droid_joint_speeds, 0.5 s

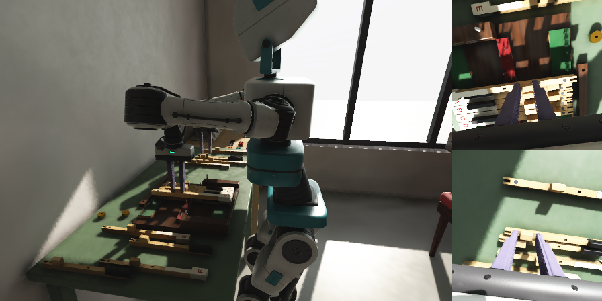R joints 75 73 -86 104 -97 81 -59, 420 -391 46, 0 0 -100, -100 -2 0, 36. L joints 103 33 -111 116 -86 73 -8, 384 117 85, 0 0 -100, 100 2 0, 25. Torso joints 356. Base. Camera 47 871 525, 19 -92 -34, -98 -20 -1

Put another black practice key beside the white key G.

[-0.04, -0.02, -0.02, -0.03, -0.03, -0.05, 0.00, 0.88, -0.09, -0.03, -0.05, -0.03, -0.10, -0.06, 0.02, 0.72, 0.000, 0.000, 0.000, 0.000]
